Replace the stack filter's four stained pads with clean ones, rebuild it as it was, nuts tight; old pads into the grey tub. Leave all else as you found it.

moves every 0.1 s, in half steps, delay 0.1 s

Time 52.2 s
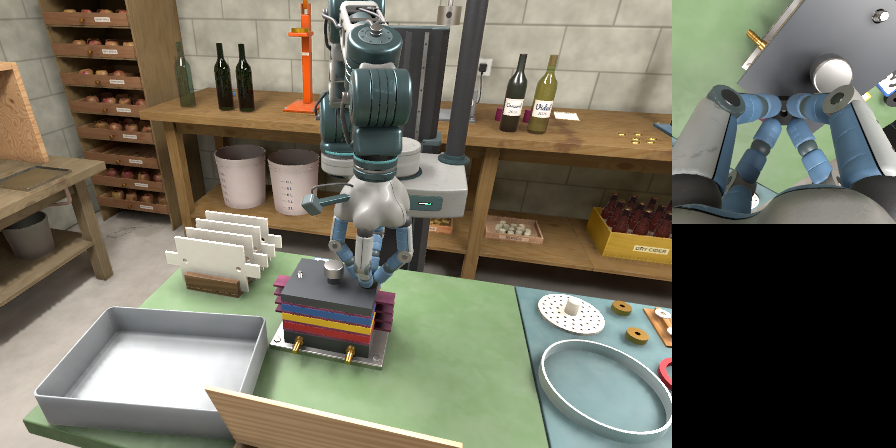C529 R513595380500600499523501597016t500483657i517500658m500518657r483500657e507508448

R499510502500498500500
hold
Rm500499500
R500508500
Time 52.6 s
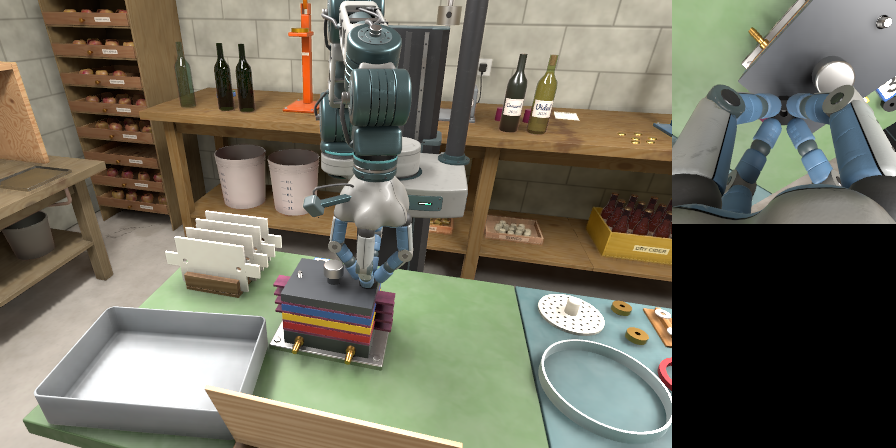C529 R513595380500600499522501597016t500483657i517500658m500517657r483500657e507508449

R500498500m500499500
R500486500503508500500m500499500e497502503
R500486500500546500500m500499501e497502503
R499492502500588500500m500501500r502500499
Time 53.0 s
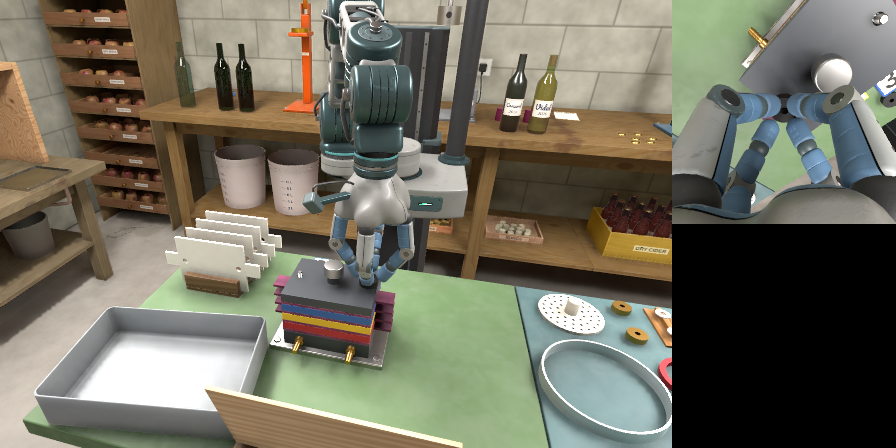C529 R513593380500600500536500593015t500482658i518500658m500517658r479500659e506508449

R500500500500608500500m500501500r503500499
R500502500500612500500r504500499
R500500500500612500500
R500500500500612500500
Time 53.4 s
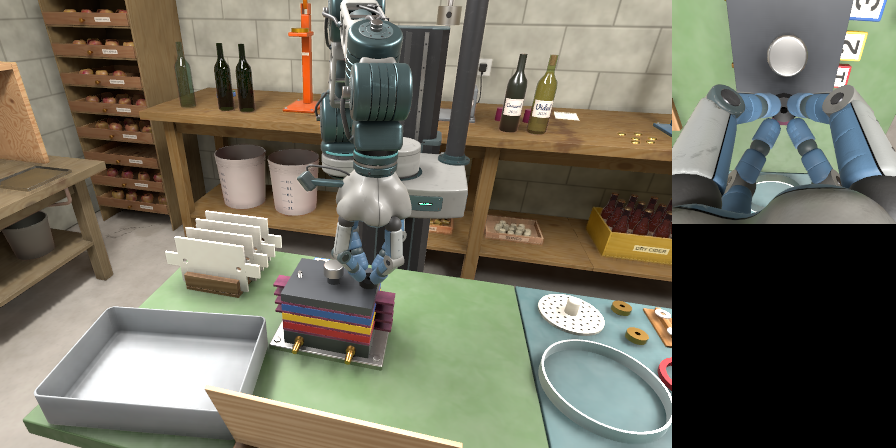C529 R513593380500600500593500538016t500482658i518500658m500517658r482500658e507507449

R500502500500612500500
R500502500501612498500
R500500500500612500500
R500500500500612500500
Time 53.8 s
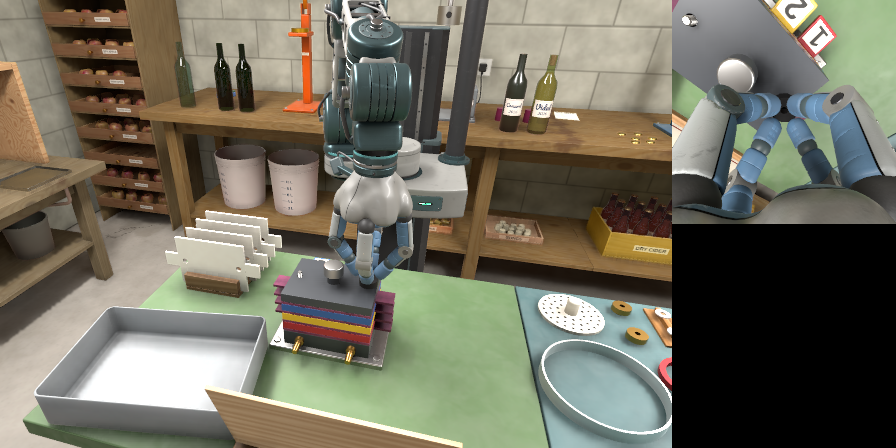C529 R513594380500600500590500457016t500482658i518500658m500517658r483500658e508506448

R500500500500612500500e499500502
R500500500500612500500
R499502502500614500500
R503502500498612499500
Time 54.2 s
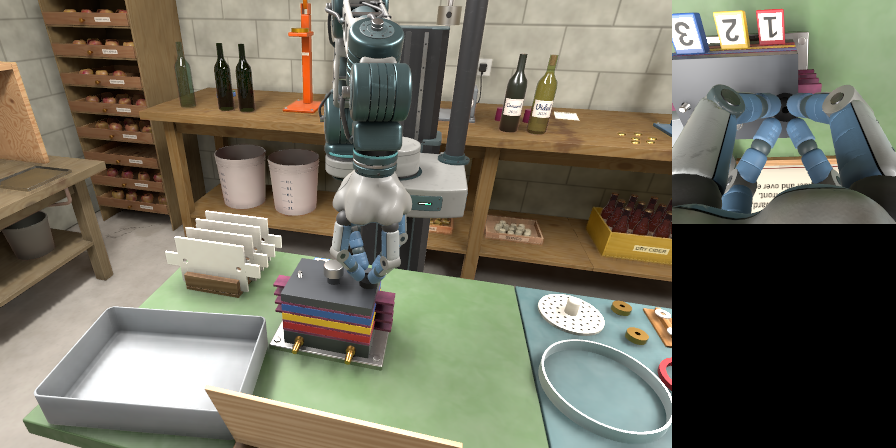C529 R513594380499600500529500404016t500482658i518500658m500517658r483500658e509506448

R500502500498612499500
R497500500500612500500
R500500500501612498500
R501500498500612500500
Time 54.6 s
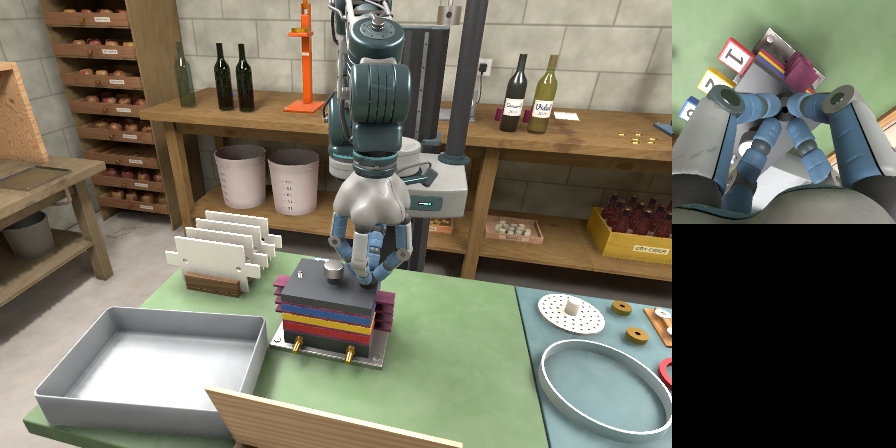C529 R513594380500600500448500414016t500482658i518500658m500517658r483500658e510504448

R500500500500614500500
R499502502500614500500e502498501
R500502500500612500500
R499500502500612500500
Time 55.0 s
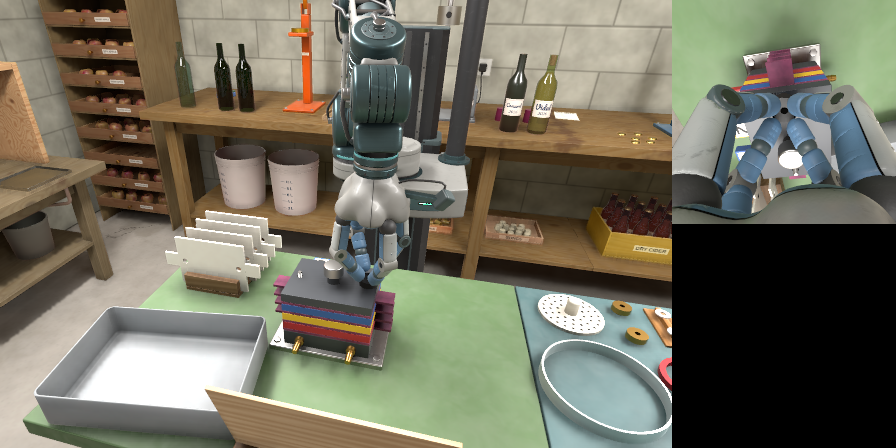C529 R512594380500600500402500481016t500482658i518500658m500517658r483500658e512504447

R500500500500612500500
R500500500500612500500
R500500500500612500500
R500502500500612500500
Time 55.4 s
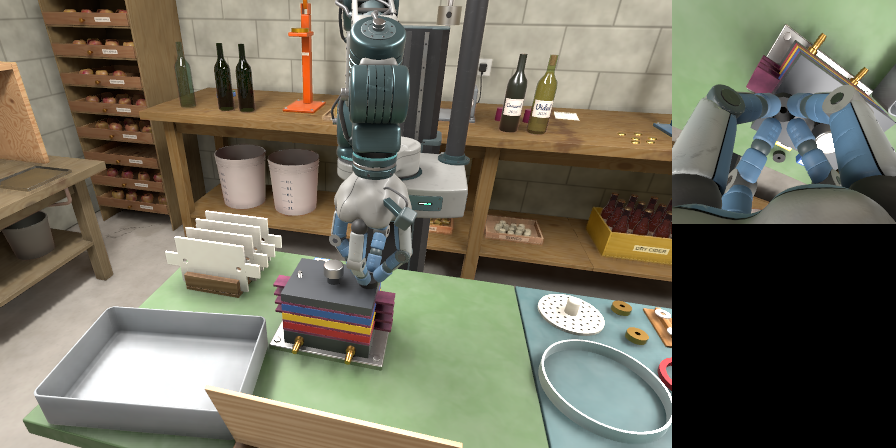C529 R512594380500600500420500560016t500482658i518500658m500517658r483500658e514503447

R501502498499612502500
R500502500499606502500e507498501
R502508501500566500500
R499514502500516500500
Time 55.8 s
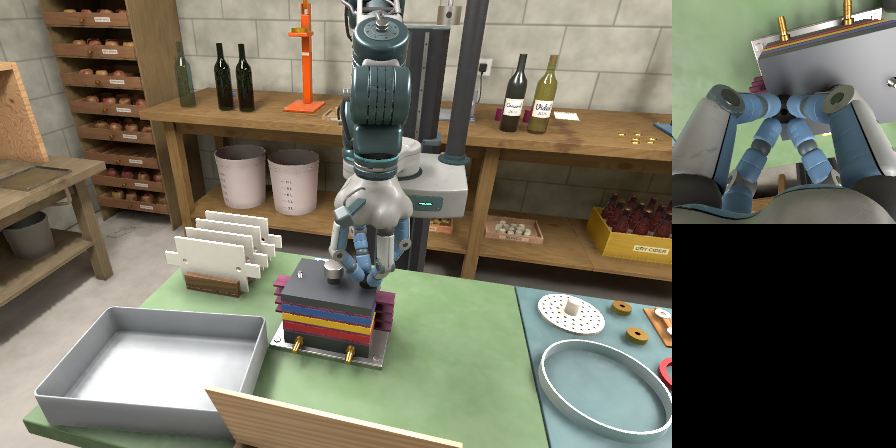C529 R513595380500600500477500597016t500482658i518500658m500517658r483500658e515502447

R500512500500458500500
R500512500500412500500r499500500
R500512500502388501500
R500512500502384501500i500500499r499500500
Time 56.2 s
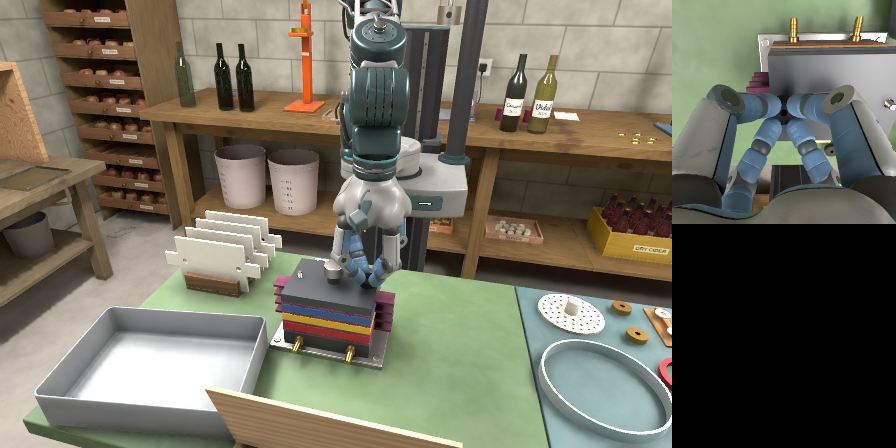C529 R513595380500600499433501574016t500483657i517500658m500517658r483500657e514503447

R500512500502384501500
R500510500503384500500
R500510500503384500500
R499510502500386500500
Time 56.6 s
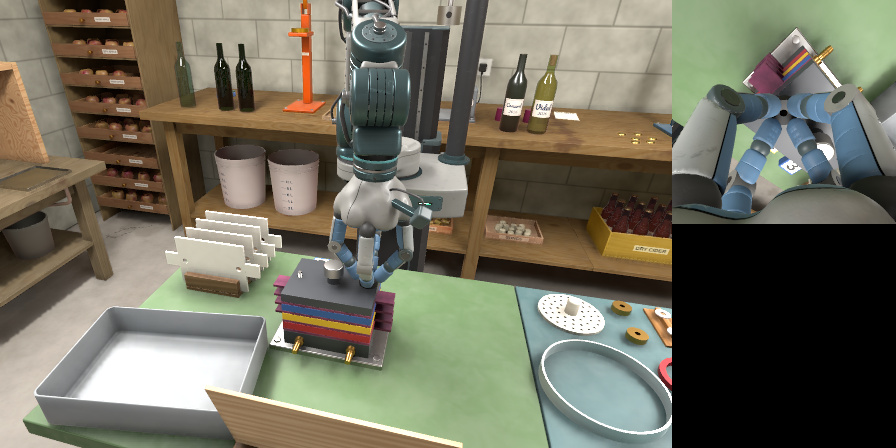C529 R513595380500600500400500499016t500483657i517500657m500518658r483500657e513503447

R499510502500386500500e486508501
R499510502502384501500i500500501r499500501e487510500
R499510502502384501500e490508499
R500510500502384501500i499500501m500499500
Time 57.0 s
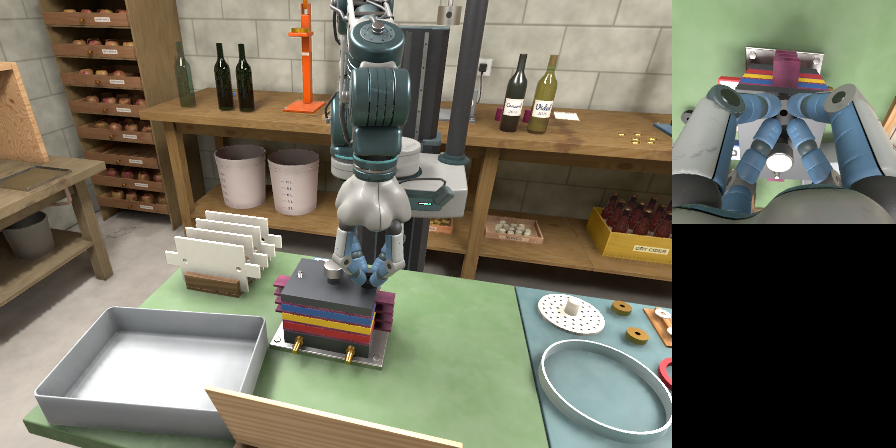C529 R513595380500600499433499425016t500483657i517500657m500518658r483500657e510505447

R499510502500384500500
R499510502500386500500
R499512502502386501500
R499512502502384501500
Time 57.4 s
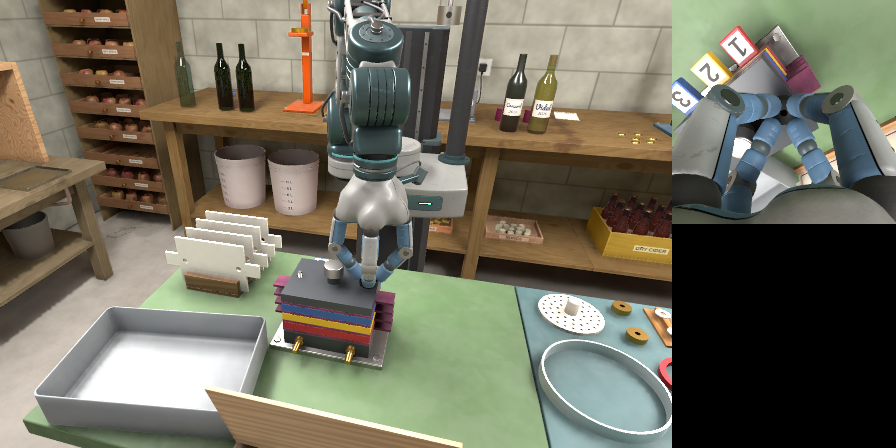C529 R513595380500600499510499401015t500483657i517500658m500517658r483500657e509505448

R499512502502384501500
R499512502502386501500
R499512502502386501500
R499512502502384501500
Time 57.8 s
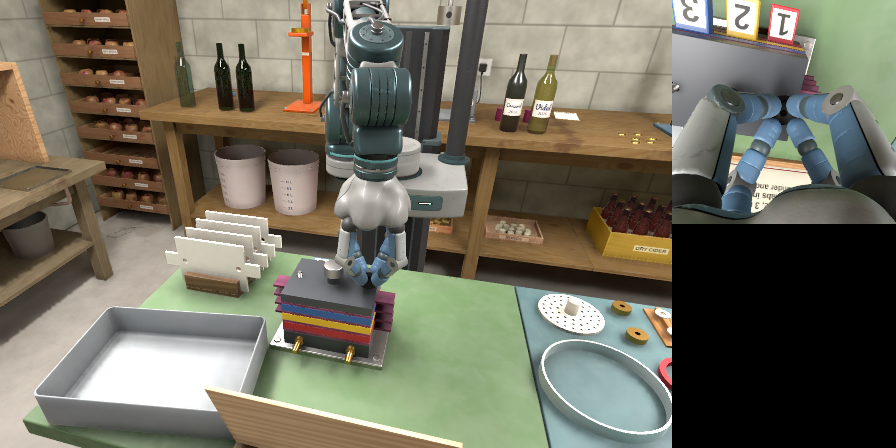C529 R513595380500600499581500441015t500483657i517500658m500517658r483500657e508506448

R499512502502384501500t500499501
R497512500502386501500m500499499e492512501
R497512500500386500500i501500499
R499512502500384500500r498500501
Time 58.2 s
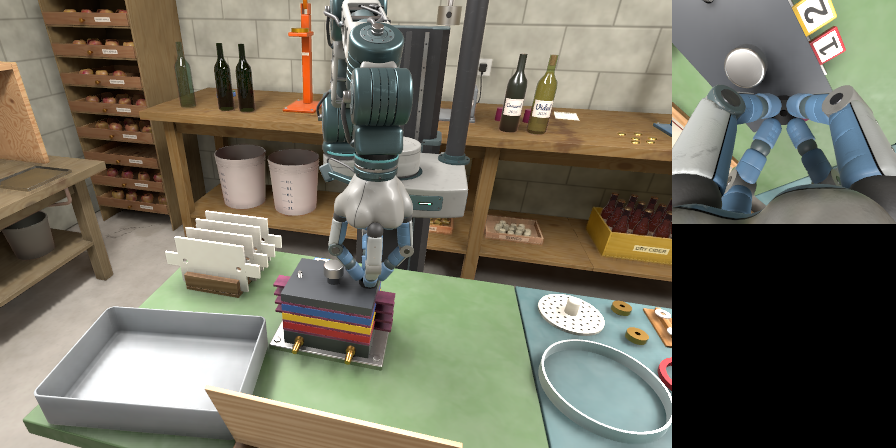C529 R513595380500600499600500510015t500483657i517500658m500517657r483500657e508507448

R500512500502384501500
R500510500502384501500
R500510500503384500500
R499510502503392500500i500500501m500499500
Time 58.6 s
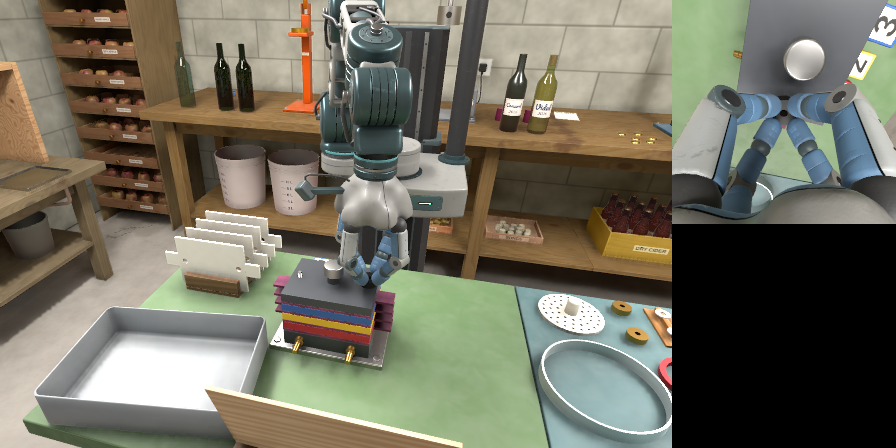C529 R513595380500600499550500586015t500483657i518500657m500517657r483500657e507508448

R500512500500432500500
R500512500500474500500
hold
hold
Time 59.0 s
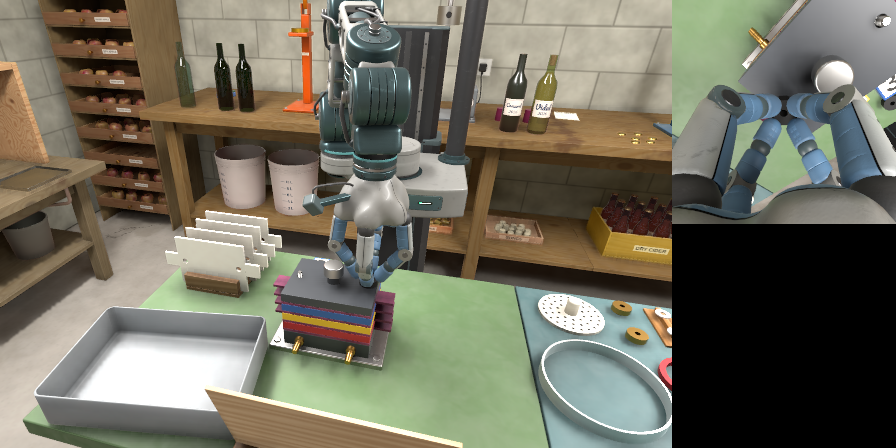C529 R513595380500600499523501597015t500483657i517500657m500517657r483500657e507508449

R502498501t500498501
R502488501502504501500
R500488500500544500500r499500501
R499494502500588500500t500501500r501500500
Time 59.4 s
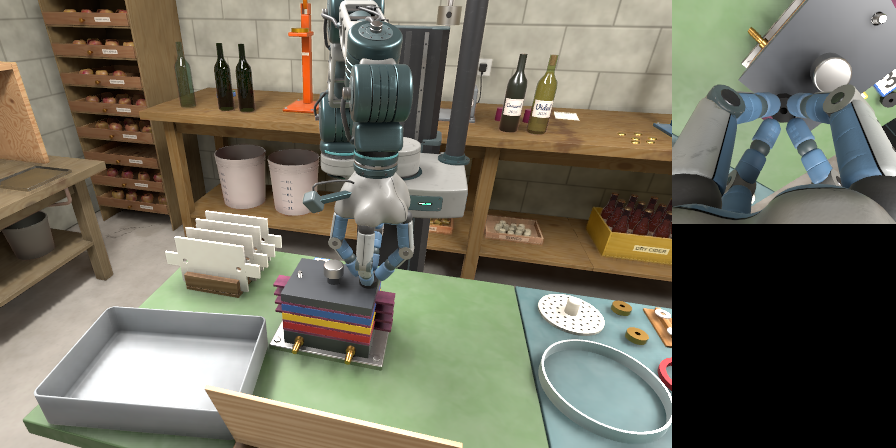C529 R513593380500600500528501596016t500482658i518500658m500517657r481500658e507508449

R497500500501608498500t500501499m500501500e498502499
R501500498500612500500r501500499
R500500500500612500500
R500500500500612500500
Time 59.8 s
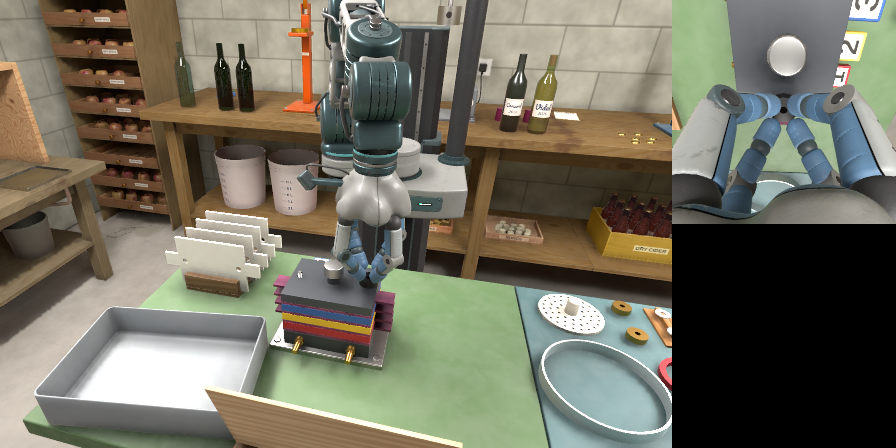C529 R513593380500600500592500538016t500483657i518500658m500517657r482500658e507507449

R500502500500612500500
R500502500500612500500
R500500500500612500500
R500500500501612498500
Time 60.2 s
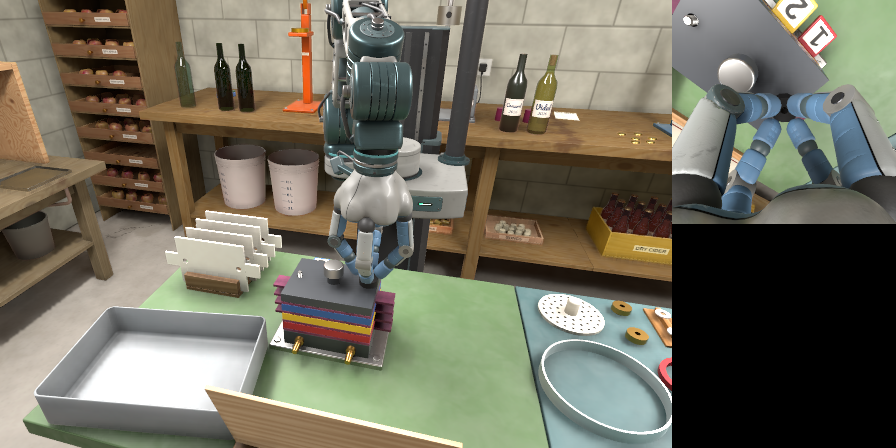C529 R513593380499600500590500457016t500483657i518500658m500518657r482500657e509506449

R500500500501614498500e498500499
R500502500500614500500
R499502502500612500500
R501502498500612500500
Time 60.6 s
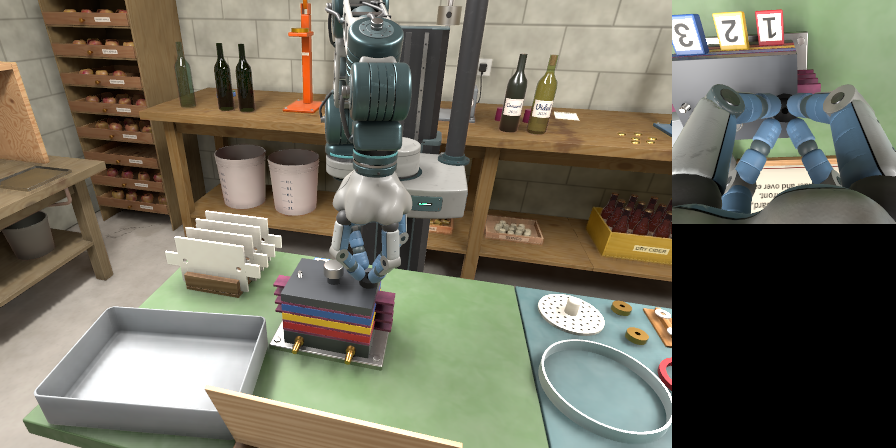C529 R512593380500600500529500404016t500483657i518500658m500518657r482500657e509506448

R501500498500612500500
R500500500500612500500
R499502502500612500500
R500500500500612500500
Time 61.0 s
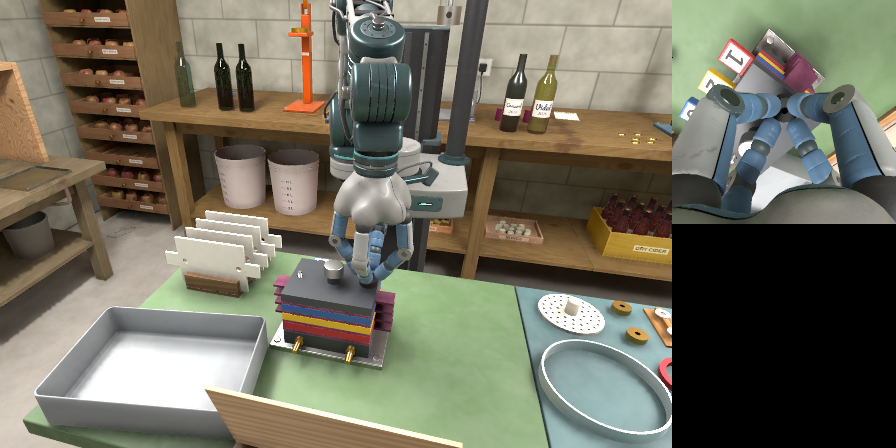C529 R513594380500600500448500414016t500483657i518500658m500518657r482500657e511504448

R500500500500612500500e502498501
R500500500500612500500
R497502500500614500500
R500502500500612500500
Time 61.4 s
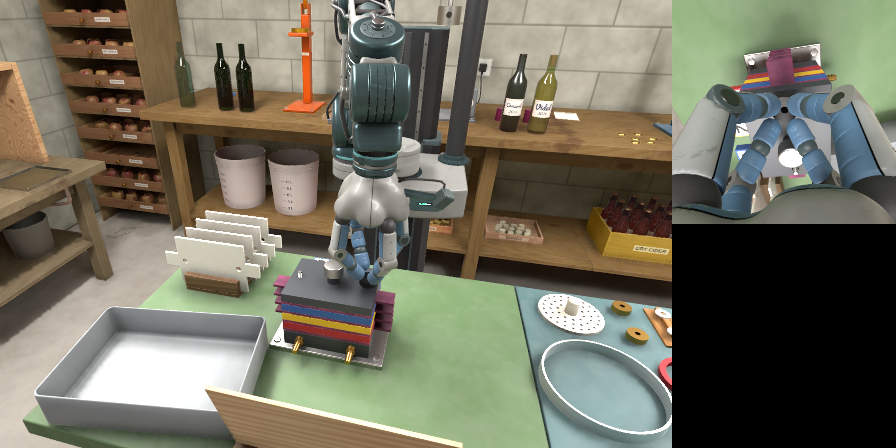C529 R512594380500600500404500471016t500483657i518500658m500518657r482500657e511504447

R502500501500612500500
R500500500499612502500
R500500500499612502500
R500502500500612500500e504498498
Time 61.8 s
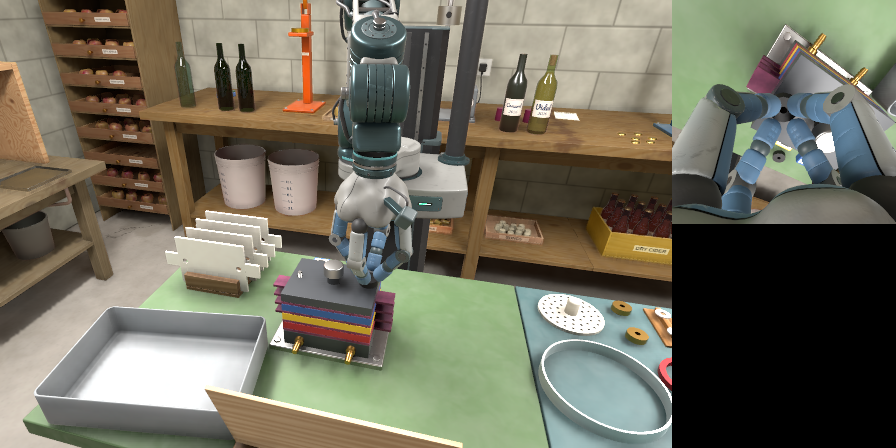C529 R512594380500600500414500551016t500483657i518500658m500518657r482500657e514503447

R500500500500612500500
R500502500500606500500
R503508500500566500500
R500514500500516500500
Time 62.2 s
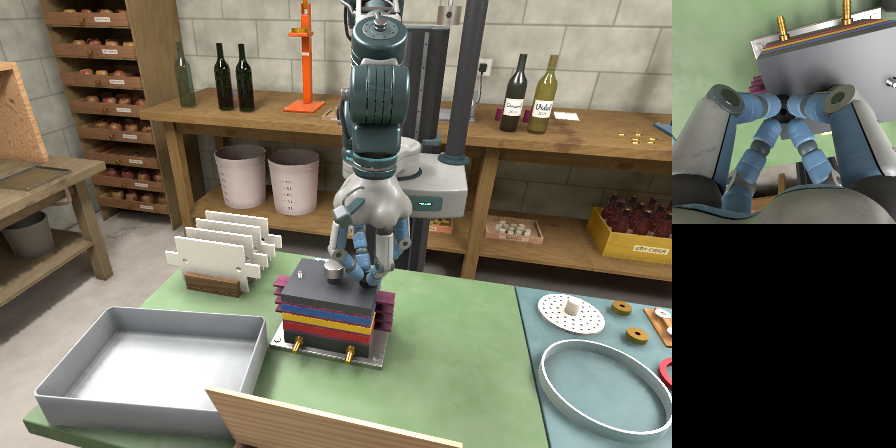C529 R513595380500600500477500597016t500483657i518500658m500518657r482500657e516502447

R497512500500458500500
R499510502500412500500
R499510502500390500500
R499510502502384501500m500500501
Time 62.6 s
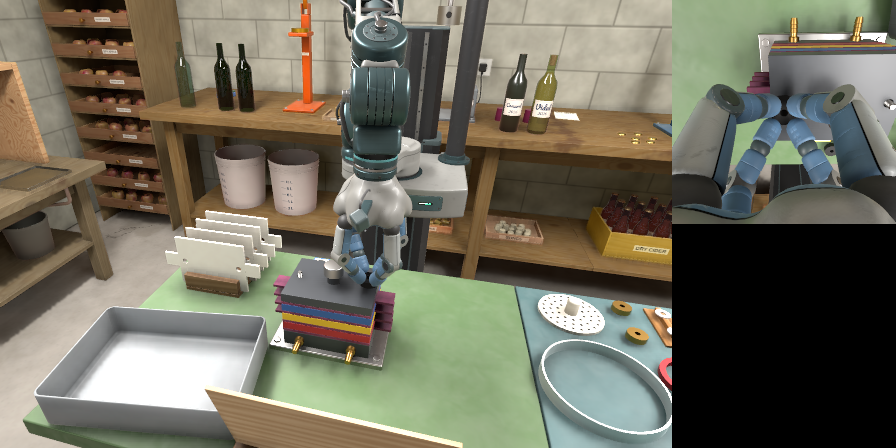C529 R513595380500600499441501581016t500483657i517500657m500517657r482500657e515502447

R500510500502384501500t500500501
R500510500503384500500r501500500
R499510502503384500500e483510499
R499512502502386501500
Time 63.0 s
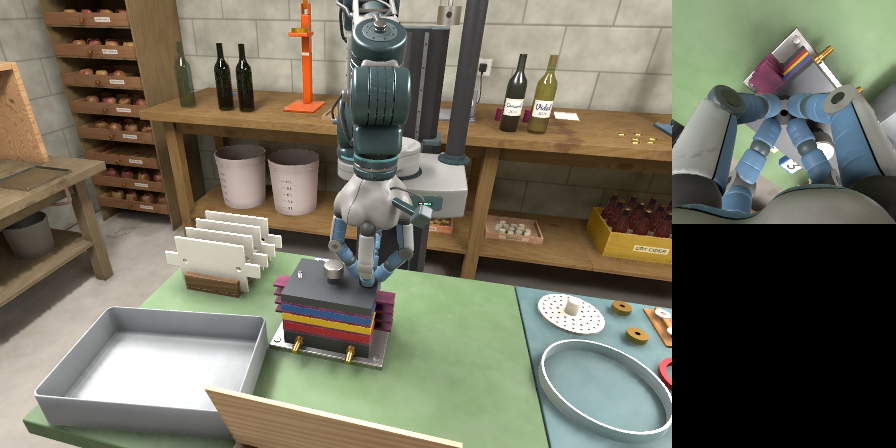C529 R513595380500600500400500510015t500483658i517500657m500517658r482500657e513503447

R499512502500386500500
R500512500503384500500
R500512500502384501500
R500512500502384501500
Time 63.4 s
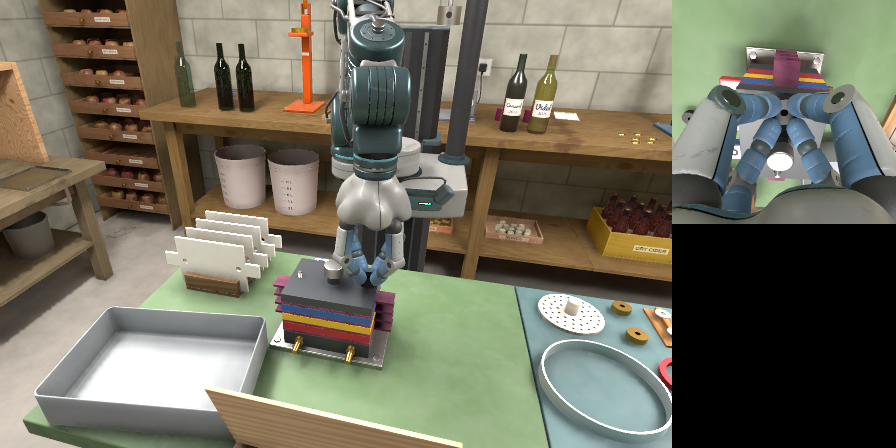C529 R513595380500600499433499426015t500483658i517500657m500517658r483500657e511504448

R500512500502384501500t500499500
R500512500502384501500
R499512502500386500500r501500500
R499512502503386500500
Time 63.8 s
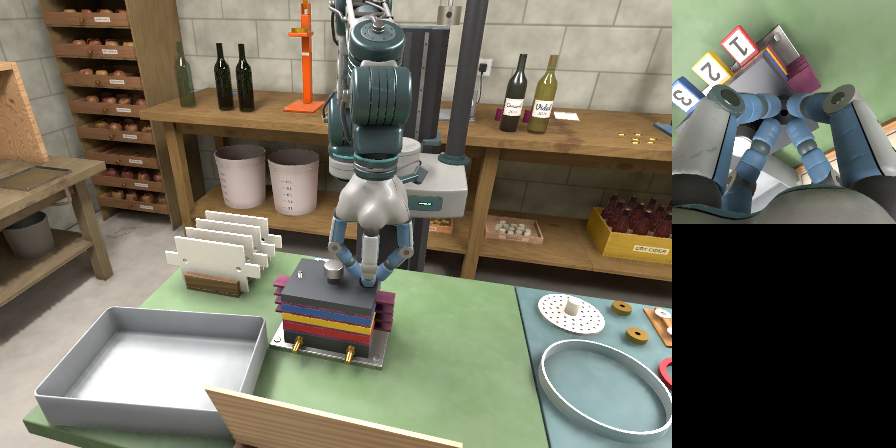C529 R513595380500600499510499401015t500483657i517500657m500517658r483500657e509505448

R500510500502384501500
R500510500502384501500t500499501
R499512502502384501500e490512499
R499512502502386501500
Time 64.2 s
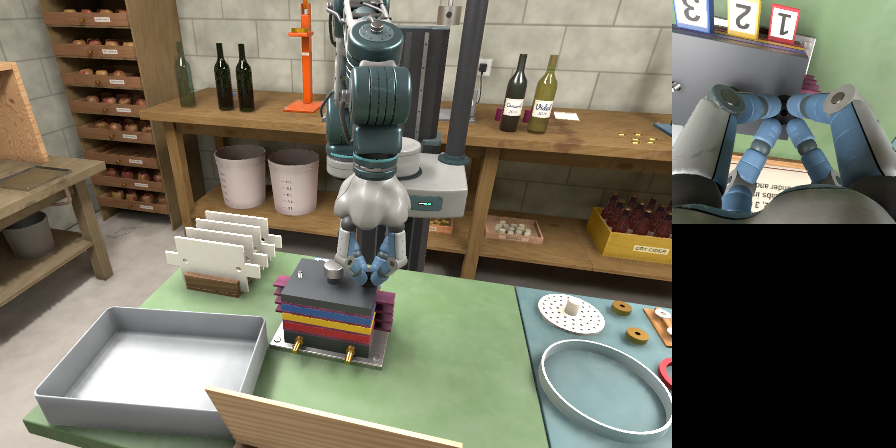C529 R513595380500600500581500441015t500483657i517500657m500517658r483500658e508506448

R499510502500386500500
R499512502502384501500
R499512502502384501500
R499512502502386501500
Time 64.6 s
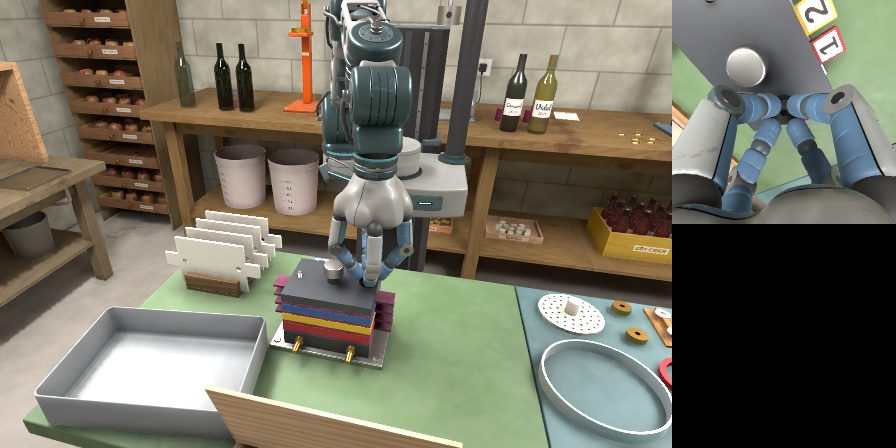C529 R513595380500600499598500520015t500483658i517500657m500517658r483500658e507507448

R499512502500386500500
R499512502500384500500i500500501
R499512502502384501500
R499512502502392501500
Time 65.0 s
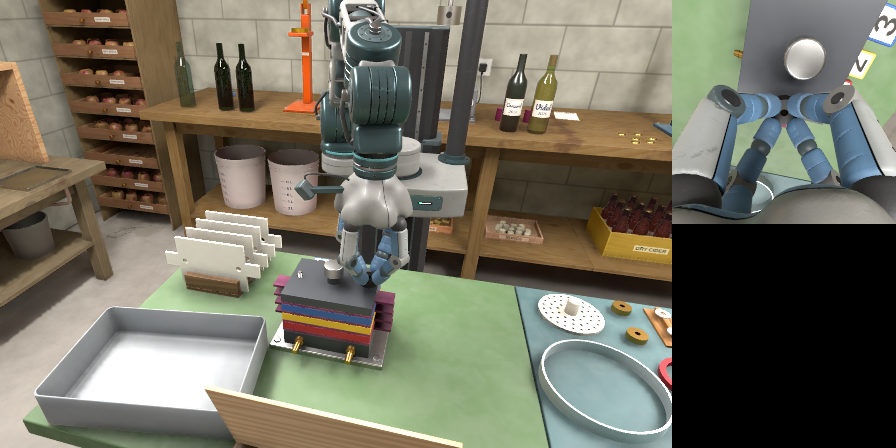C529 R513594380500600499551501586015t500483658i517500658m500517658r483500658e507508449

R499512502502432501500m500501500
R499512502500474500500
R499512502501494498500
hold
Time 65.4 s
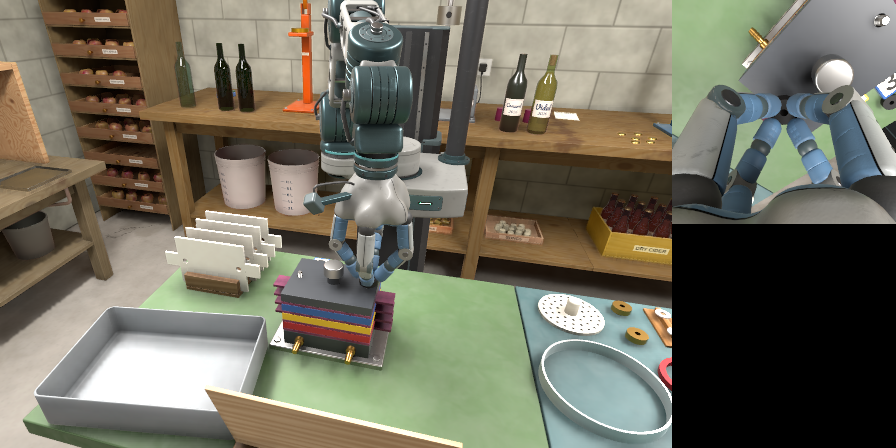C529 R513594380500600499523501597016t500483658i517500658m500517657r483500658e507508449

Rt500499500
R499510502i501500500
R499498502
R499488502502506501500
R500488500500544500500e499500504
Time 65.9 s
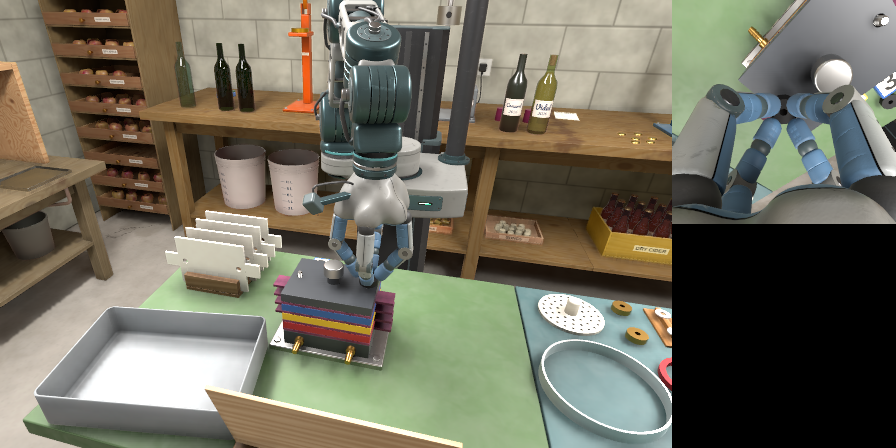C529 R513594380500600500524500597017t500482658i518500658m500518657r483500658e507508449

R500494500500586500500t500501500m500499500e499502502
R500500500500608500500r499500500
R501500498500612500500
R500500500500612500500i499500500
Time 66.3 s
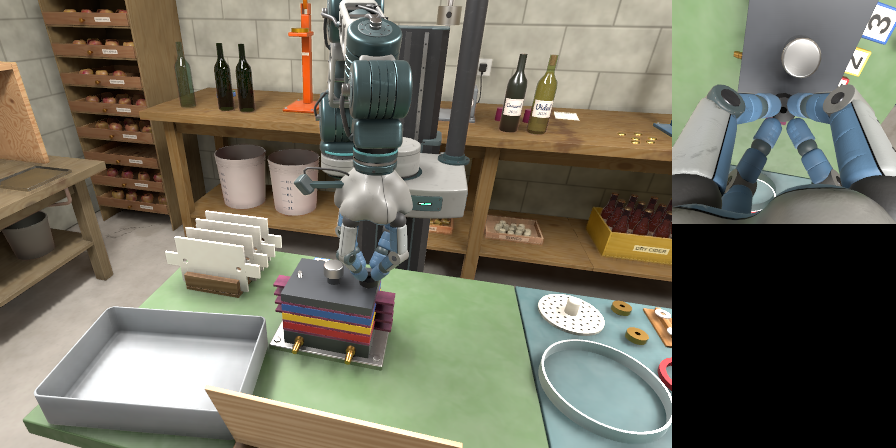C529 R513593380500600500576500565015t500483658i518500658m500517657r483500658e507508449

R499500502500612500500
R500502500500614500500
R501502498501614498500
R501500498500612500500
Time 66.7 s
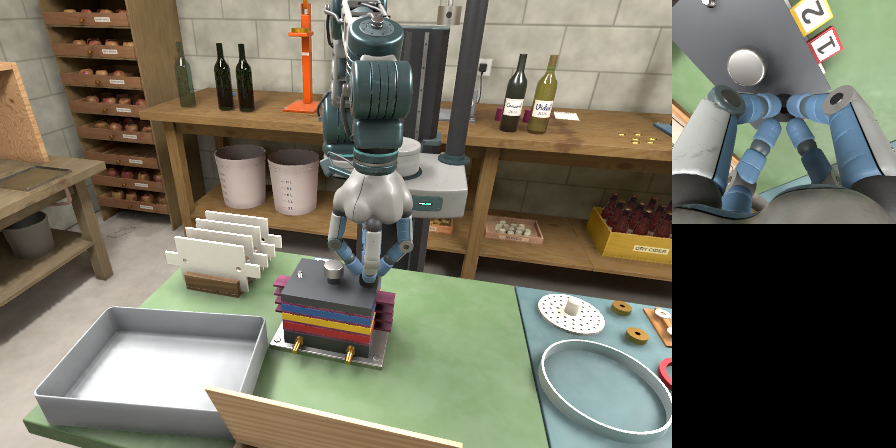C529 R513593380500600500597500476015t500483658i517500658m500517657r482500658e508506449

R500500500500612500500
R499502502500612500500
R500502500500612500500e499500502
R500500500500612500500
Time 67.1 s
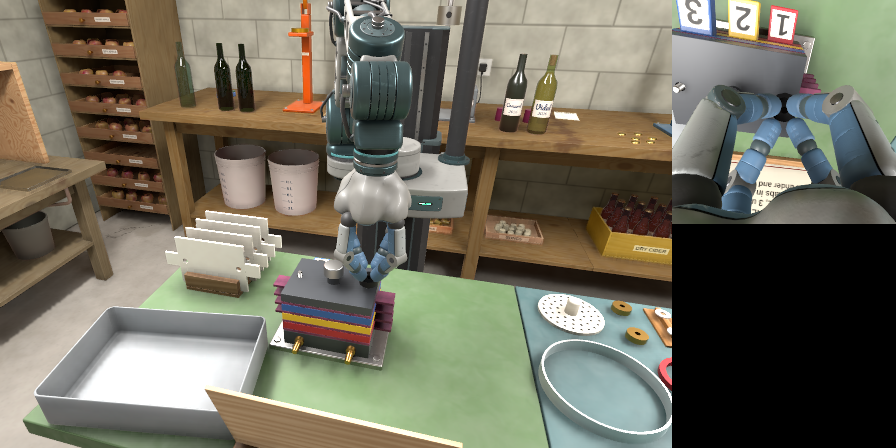C529 R513593380500600500548500412015t500483658i517500658m500517657r482500658e509505448

R499500502498612499500
R500502500498612499500
R500502500500612500500
R500500500501612498500
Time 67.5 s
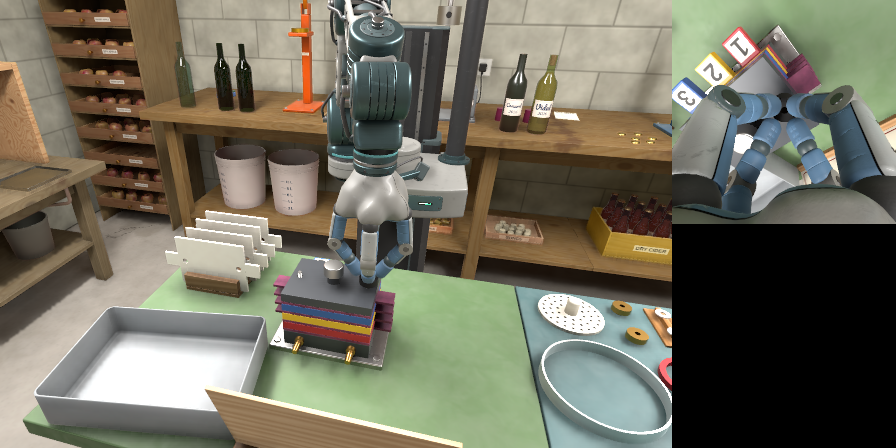C529 R512593380500600500467500406015t500483658i517500658m500517657r482500658e510504448

R500500500500612500500
R500500500500614500500
R500502500500614500500
R500502500500612500500
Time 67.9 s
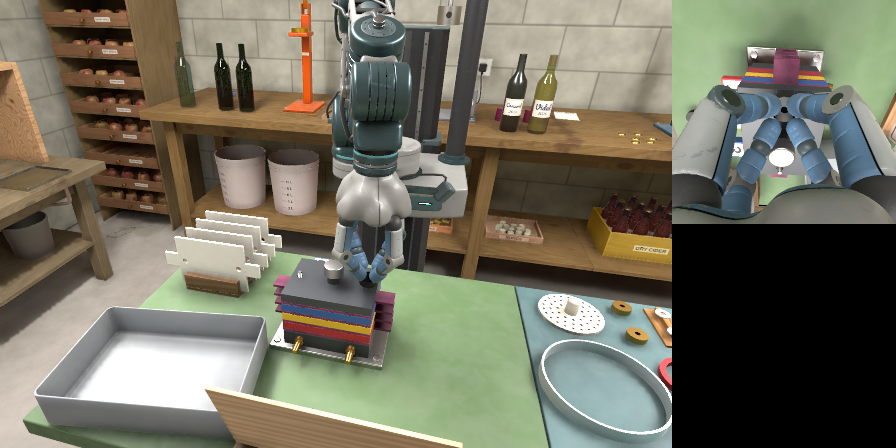C529 R513593380500600500408500461015t500483658i517500658m500517657r482500658e512503448

R500500500500612500500e504498501
R500500500500612500500
R499500502500612500500
R500500500500612500500
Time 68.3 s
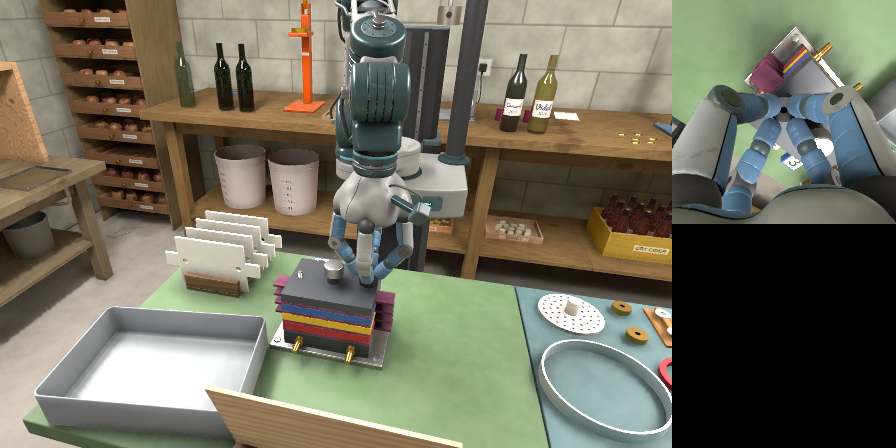C529 R512594380500600500409500542015t500483658i517500658m500517657r482500658e513503447

R500502500500612500500
R500502500499612502500
R501502498499604502500e507498501
R502508501500566500500
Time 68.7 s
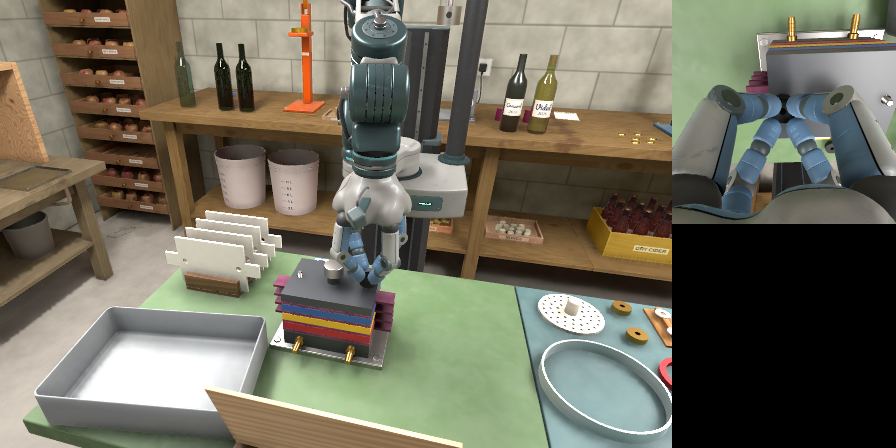C529 R513594380500600500468500595015t500483658i517500658m500517657r482500658e516502447

R499514502500518500500m500501500
R500510500500458500500
R500510500500410500500i501500500
R500510500503390500500
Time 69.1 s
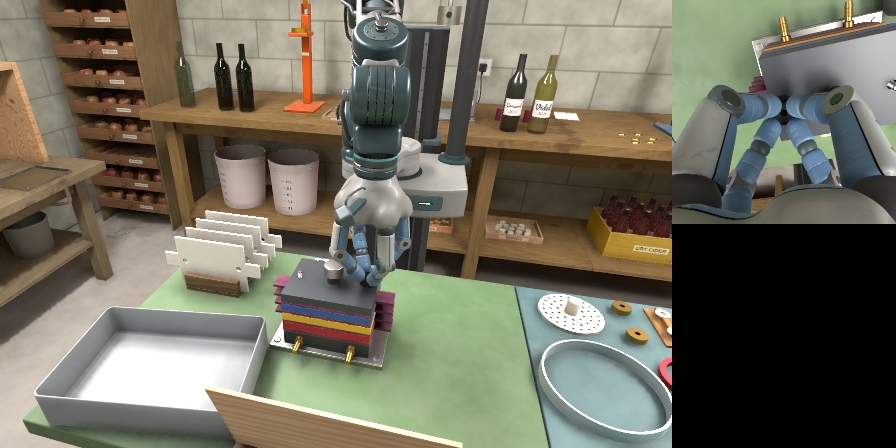C529 R513595380500600499449501586015t500483657i517500657m500517657r483500657e515502447

R500510500502386501500t500499500
R500510500502384501500i501500500
R499510502500384500500
R499510502503384500500t500499501m500501501
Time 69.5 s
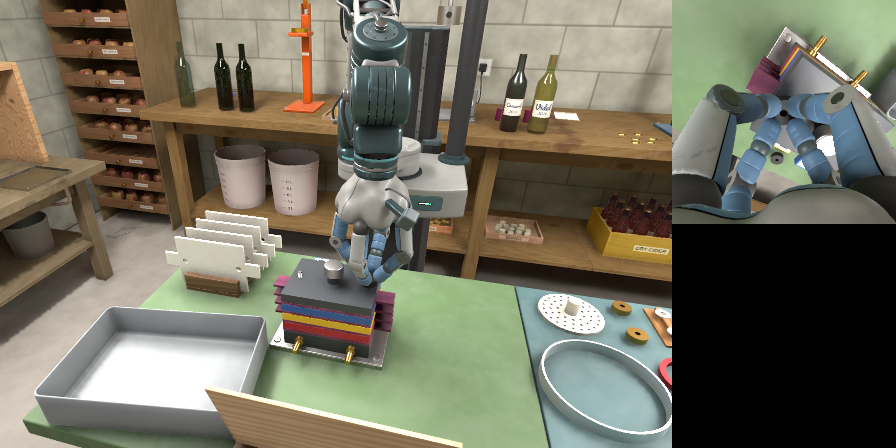C529 R513595380500600499402500520015t500483657i517500657m500517657r483500657e513503447

R500508500503384500500
R500508500502384501500i501500501
R499510502500384500500e486508501
R499510502500386500500e486510501
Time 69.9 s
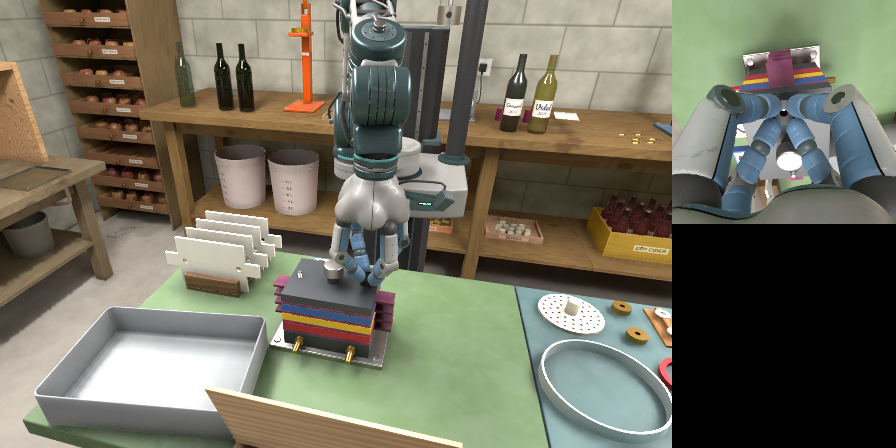C529 R513595380500600499419499441015t500483657i517500657m500517657r483500657e511504448

R499510502502386501500i502500501r501500500e490508499
R500510500502384501500t500498501
R499510502502384501500
R499510502502386501500
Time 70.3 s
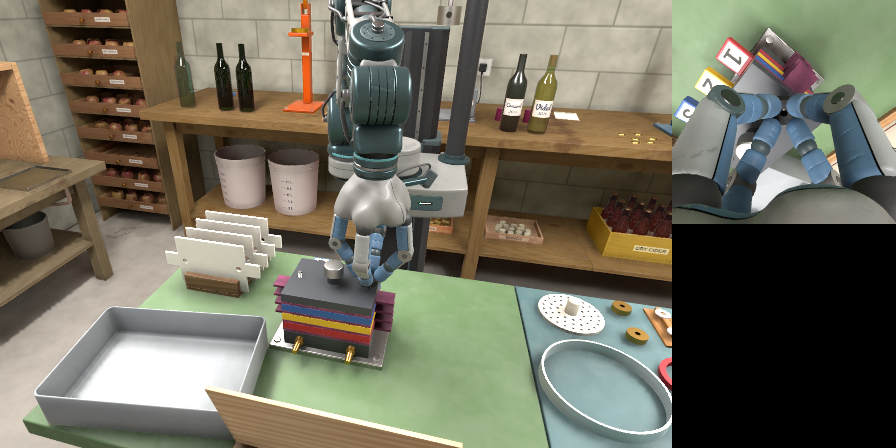C529 R513595380500600499490499401015t500483657i517500657m500517657r483500657e509505448

R499510502502386501500
R499510502502384501500
R499510502502384501500
R499510502502384501500
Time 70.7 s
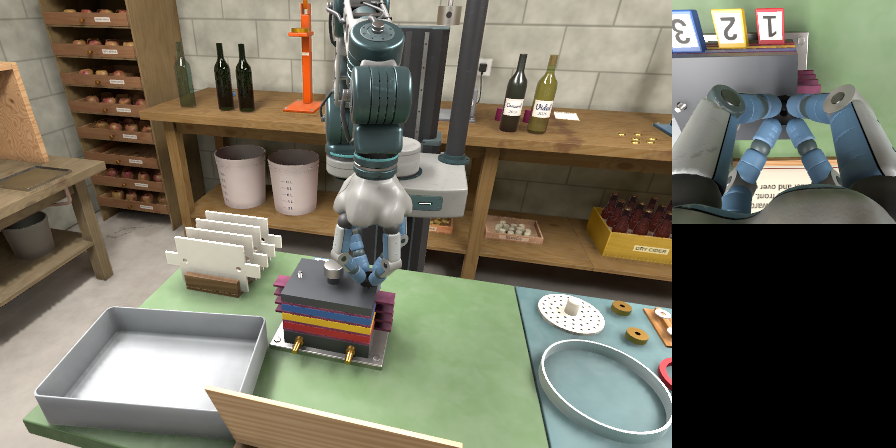C529 R513594380500600499567500426015t500483657i517500657m500517657r483500657e509506448

R500510500503384500500m500502501r500500501
R500510500501386498500
R499510502500386500500
R499510502500384500500e492512501
